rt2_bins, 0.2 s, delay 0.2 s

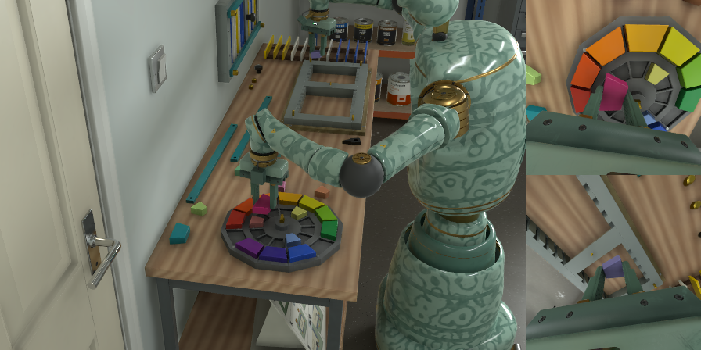R 490 -512 152, 0 -1 -100, 92 -38 0, 32. L 523 332 68, -1 0 -100, -97 22 1, 36. Base. Camera 276 1638 973, 16 -83 -53, -98 -19 -1

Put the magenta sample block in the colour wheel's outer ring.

0 128 128 128 128 128 128 212 142 152 126 127 129 179 199 128 128 128
